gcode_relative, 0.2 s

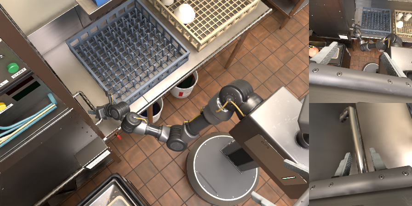R 509 -708 958, 42 -64 -65, -84 0 -55, 46. L 309 -33 1667, 9 -74 -66, -99 3 -17, 110. Camera 540 -183 2305, -21 -25 -95, -77 64 0

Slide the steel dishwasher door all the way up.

T1 G91 G1 X2.9 Y-4.3 Z-3.9 A0.4 B-0.3 C0.5 S45.9
